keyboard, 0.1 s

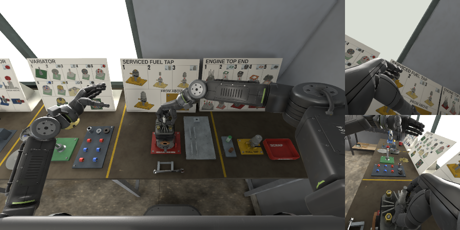R -34 484 324, -23 86 -45, -89 0 45, 8, tips 14 24 90, 15 52 92, 6 37 62, -8 34 56, -18 33 50. L -255 372 376, 90 22 38, 35 17 -92, 81, tips 13 10 103, 18 -89 104, 3 -89 105, -11 -90 102, -24 -88 86. Base. Head 0 53. Camera 671, 0 80 60, 100 0 0

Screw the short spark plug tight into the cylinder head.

R> x8 thumb 1 14 -6 index 3 -12 -8 middle 0 0 -1 ring 0 0 -2 little 0 0 -2
